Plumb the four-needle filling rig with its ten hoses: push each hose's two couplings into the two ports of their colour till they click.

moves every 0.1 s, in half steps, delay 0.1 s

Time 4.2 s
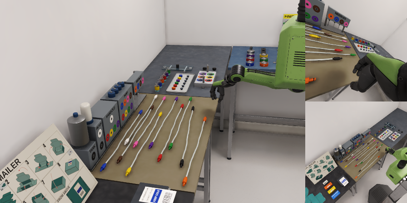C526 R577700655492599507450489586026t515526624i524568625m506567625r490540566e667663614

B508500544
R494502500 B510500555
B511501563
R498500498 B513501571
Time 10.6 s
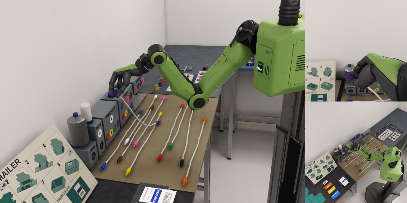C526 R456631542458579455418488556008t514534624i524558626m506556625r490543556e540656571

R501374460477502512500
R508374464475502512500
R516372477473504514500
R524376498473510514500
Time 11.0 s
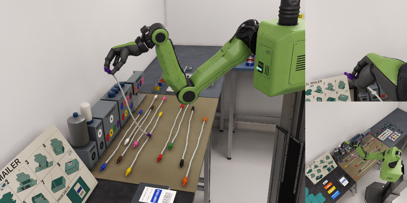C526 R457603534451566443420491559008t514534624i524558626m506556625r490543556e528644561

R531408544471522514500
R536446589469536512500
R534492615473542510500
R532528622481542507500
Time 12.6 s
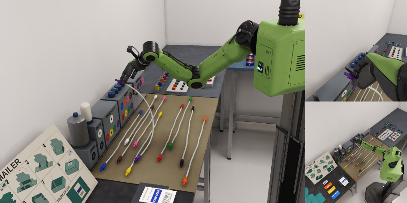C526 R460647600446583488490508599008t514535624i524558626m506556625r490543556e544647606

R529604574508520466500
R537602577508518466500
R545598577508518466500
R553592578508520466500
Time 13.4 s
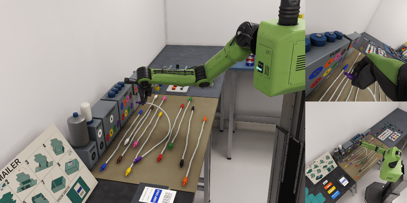C526 R480688632490599507519495598008t514535624i524558626m506556625r490543556e553649613

R521518519
hold
R500498500500500498500
hold
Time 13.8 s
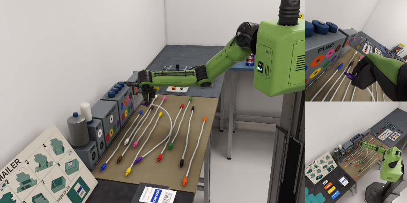C526 R484691636495599509522492597008t514535624i524558626m506556625r490543556e555649614

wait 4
R500498498
hold
hold
hold
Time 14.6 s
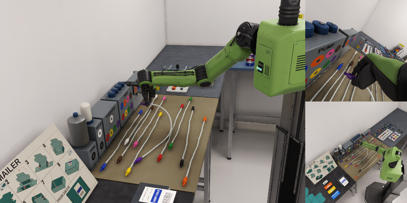C526 R484691636496600509522492597008t514535624i524558626m506556625r490543556e554649614

B504500495
B516500481
B531499463
R494504500 B541498451
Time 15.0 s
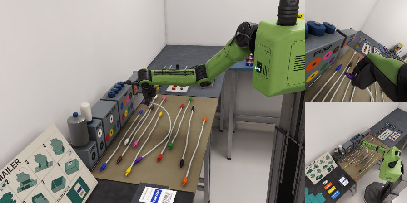C526 R484691639496600509525493596008t514535624i524558626m506556625r490543556e553649614

B540498453
B529499467
B512500486
hold
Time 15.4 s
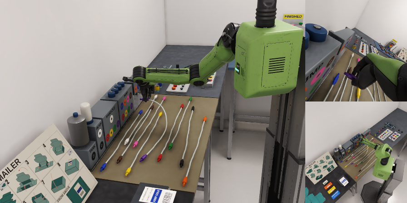C526 R482692652498600509537492593008t514535624i524558626m506556625r490543556e550649619

R508492497
hold
hold
hold
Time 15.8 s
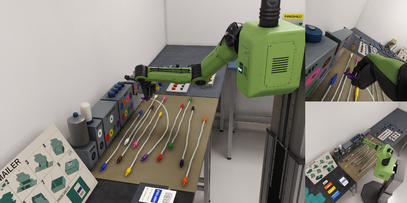C526 R484691651497600509536493593008t514535624i524558626m506556625r490543556e550649619

hold
hold
R486520505496498504500
R467546512492498505500
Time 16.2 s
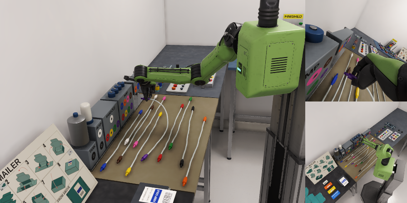C526 R483691651497600509536493593008t514535624i524558626m506556625r490543556e550649619

R457558515489496507500
R457552513489496507500
R461534511489498507500
R463516510492498505500
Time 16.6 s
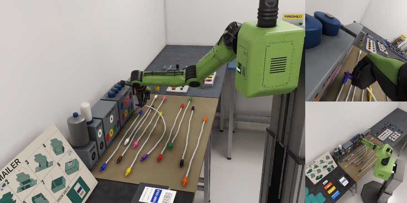C526 R474703654492600501534502594008t514535624i524558626m506556625r490543556e544649615

R469504508494498504500
R478500506496500502500
R488498505498500502500
hold
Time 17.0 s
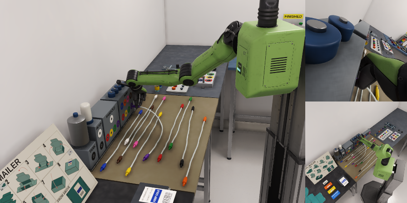C526 R469704656490599496534507594008t514535624i523558626m506556625r490543556e536646612

hold
hold
R488498501498500502500t505531486i497484493m499486493
R478496501498500504500t508545473i495476488m499479487r500500501
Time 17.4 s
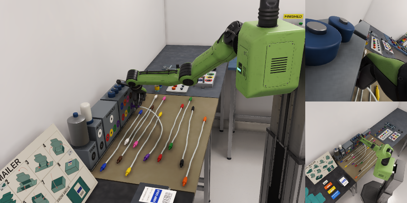C526 R468704656490599496534508594008t514535624i523558626m506556625r490543556e536646612

R472496500497500508500t510550466i495472485m499476484
R470496500497498508500t510550466m500476484
R462494495497496510500m499475484r500501499
R458492495497496510500t511550466i494471485
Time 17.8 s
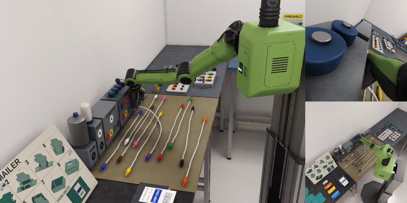C526 R466703656487599493534511593006t512536624i523558626m506557625r490543557e533644611

R462494493
hold
hold
R474494494502496504500t511548468i494470485m499473484
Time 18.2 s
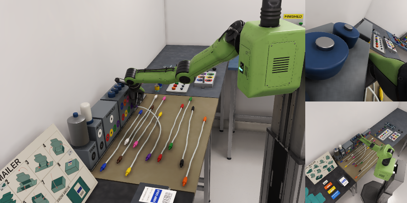C526 R465704656486599492534512593006t511537623i524559626m505558625r490544556e531642611

R484496497502498500500t509538479i496478490m500481489r500499502
R492498497502498498500t505511496i499494497m500497497r500499505
R498498498502498498500t503492501i500506499m501508500r500497507
R498498500500498498500t503488501i500508499m501509500r500499506
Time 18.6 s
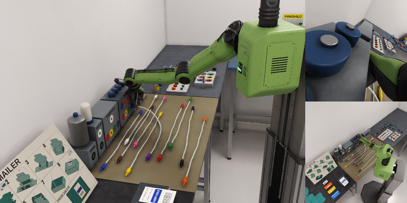C526 R465704656488599493534511593008t512537623i525561626m505560625r490542559e532643611

R500498502t503487501i499506499m501508500r500499505
R502500502500500500500t501493501m501506500
R504496502t500499500i499501500m501501500r500499502
R508476503502502498500i500499500m500499500
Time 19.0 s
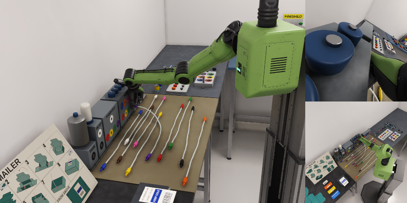C526 R465703656489599493533510594029t516525625i524568625m506570625r490541565e532643611

R512456501506502494500m500498500
R528442498511500493500
R543442493517494493500
R551470489522476496500
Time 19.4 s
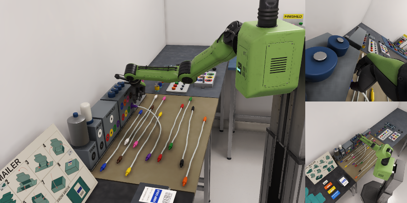C526 R470694657493600499534504594026t515526624i524567625m507568625r490540566e536644614

R553502484524460500500
R550524471520450499500
R547528457516446499500
R550528441510444499500
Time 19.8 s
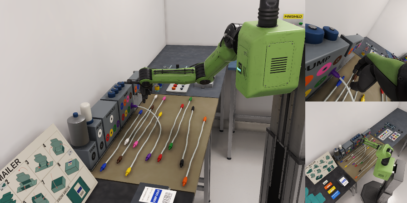C526 R481694653492599513505488599026t515526624i524567625m507568625r490540566e556649622

R555528426506444498500
R560524416500446496500
R562520416498450496500
R549514431496462496500
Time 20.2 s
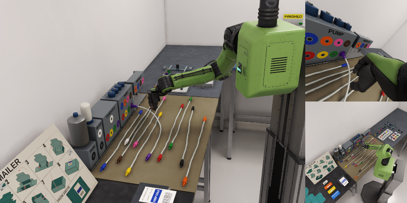C526 R493699638488598512465484592026t515526624i524567625m507568625r490540566e577648629

R531510452496476498500
R514506475
hold
hold
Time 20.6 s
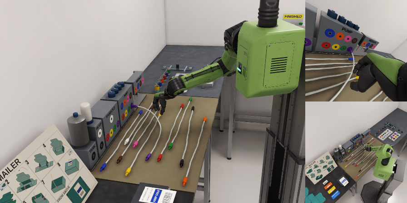C526 R499700629488599509451486586026t515526624i524567625m507568625r490540566e585645632

hold
R500502500500500500500
hold
B499500503
B495500512
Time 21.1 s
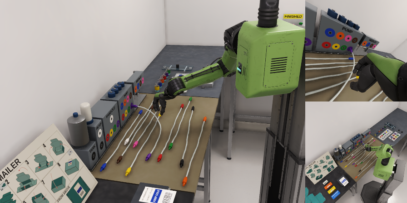C526 R499701629488599508452487586026t515526624i524567625m507568625r490540566e585645632

B490500525
R500498498 B486499538
B482499550
B477499559
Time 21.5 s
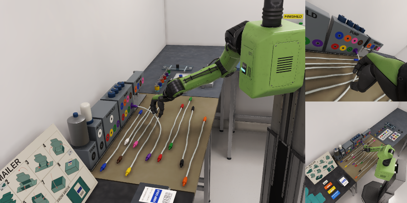C526 R495701621487599507445487582026t515526624i524567625m507568625r490540566e582645631

R498500498 B474498567
B472498574
B470498578
B469498578
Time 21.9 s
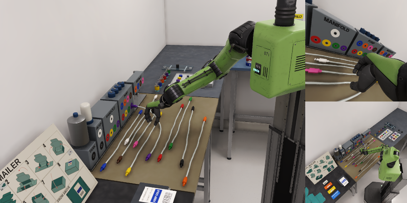C526 R489701599486599505429487570026t515526624i524567625m507568625r490540566e573646626

B470498579
B471498576
B473498570
B476498563
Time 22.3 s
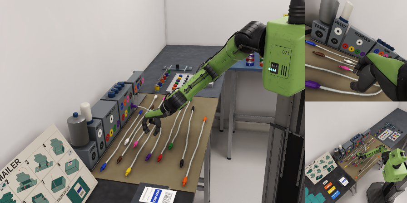C526 R488701574485599501416487552026t515526624i524567625m507568625r490540566e564646620

B480498553
R500500500 B483499542
B488499529
B493499517
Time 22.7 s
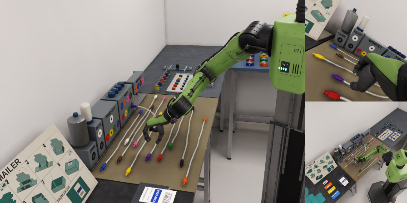C526 R490701558485599499409487539026t515526624i524567625m507568625r490540566e558646614

R500502502
hold
hold
hold
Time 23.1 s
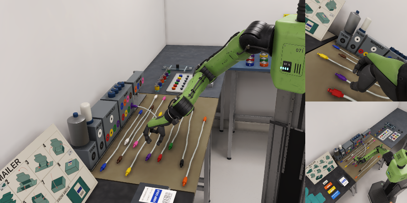C526 R491701557485599499408487537026t515526624i524567625m507568625r490540566e557645613

R502498500
hold
hold
hold
R485522491498500496500i500501500 B500500500
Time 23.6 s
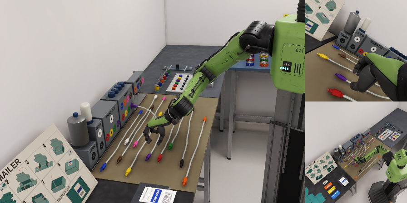C526 R491701557485599499408487537026t515526624i524567625m507568625r490540566e557645613

R469546484496500494500t500506499i500499500m500497499r500500499
R469554480497500492500t500501500m500499500r500500501
R477548482496498494500t500505499i500498500m500497499r500500499
R487542491496498496500t500498501i500500501m500500501r500500501
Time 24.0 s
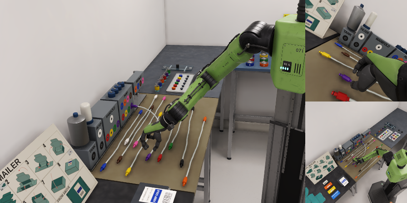C526 R487708554489599497408491537022t515529624i524567625m507566625r490540566e558652606

R494534498498498496500
R498518500498500498500
R500508502t500499500
Rt501503501i500494500m500494500
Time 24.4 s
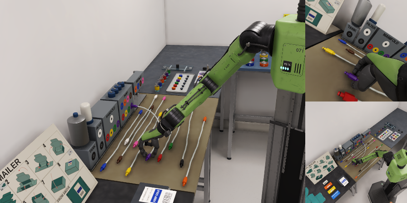C526 R485715552492600495407494536021t514530624i524567626m507566626r490540567e559656602

Rt501502501
Rt502502501i500493500m500494500
Rt502504500i500493499m500494499
Rt502499500m500494499
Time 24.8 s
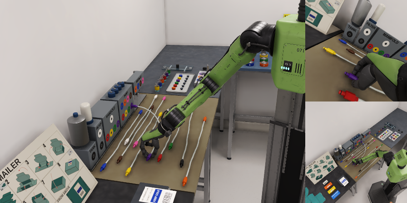C526 R486715552492600495407495536013t513533624i524561626m507560626r490540567e560656602

Rt502503499i499497499m499498499r500500499
Rt503511497i498494498m499496498r500500497
Rt504519494i498491497m499493496
Rt505521493i498490496m500492496r500500497
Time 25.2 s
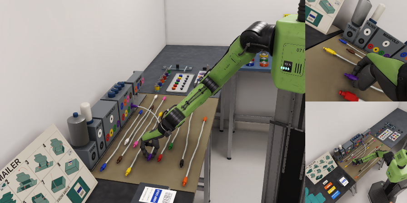C526 R485715552492600495407495536010t513533624i524558626m506558625r490540565e560656602

Rr500500497
Rt504520493i498490496m499491496r500500497
Rr500500497
Rr500501497
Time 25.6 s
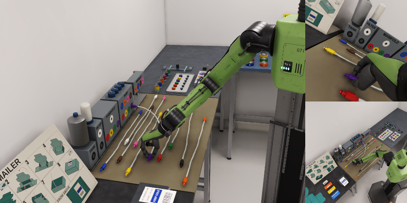C526 R486715551492600495407495536008t513534624i523557625m506557625r490540561e560656602

R493504510t504518494i499491497m500493497r500500499
R493500510t504510497i499497498m501498498r500500503
R493498510t503500500i500503500m501504500r500499506
Rt502497501i500505500m500506501r500500506
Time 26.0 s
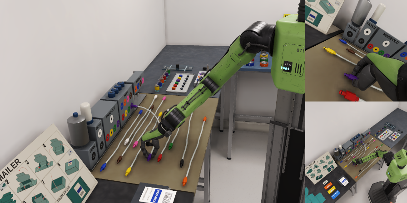C526 R485715552492600495407495536009t513534624i524558625m506557625r490540560e560656602

Ri500504500m500505501
Rt501497501
R498502504t501497501
R498508504
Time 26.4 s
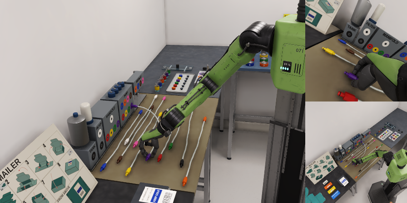C526 R485715552492600495407494537016t515532624i524563625m506563625r490540566e559655602

R500512504t501504500i500496500m500495500
Rt501504500
Ri500498500m500495500
Rt501502499i500498499m500498499
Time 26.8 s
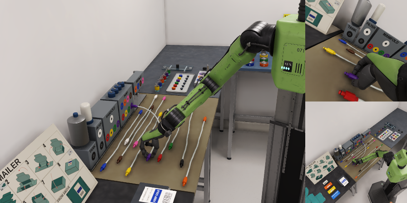C526 R485715552492600495407495536011t514535624i524562626m507561626r490540566e560656602

Rt502510497i499494498m499495497r500500498
Rt503517494i498491497m499492496r500500497
Rt503519493i498491497m499491496r500500497
Rr500500497
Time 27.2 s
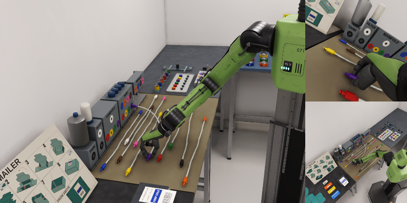C526 R486715552492600495407495536009t514536623i524560625m506559625r490540564e560656602

Ri499491497r500500497
Rr500500497
Rr500501497
R489490511502506502500
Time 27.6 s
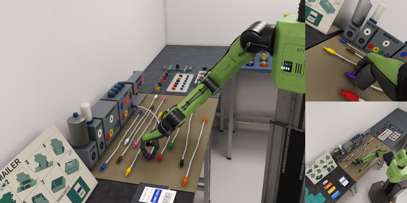C526 R486715551492600495407495536008t513536623i524560625m506559625r490540560e560656602

R483454515504514506500r500501497
R475426516501528510500
R475424518497544510500
R474440522493556510500r500501499
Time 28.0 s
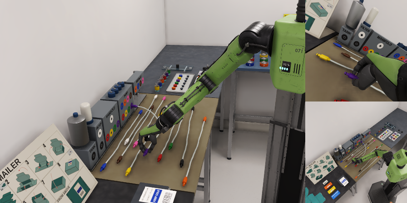C526 R482707554488599497412491546009t514536623i524560625m506559625r490542557e556653603

R474458524491558509500
R474472526491558507500
R476478524491558507500
R482478523491558507500
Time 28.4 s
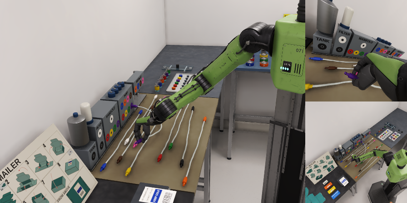C526 R477698559480598497439490578009t514536623i524560625m506559625r490543556e550652597

R489476519491558507500
R493478516493552508500
R497482512496542506500
R499488508498528504500
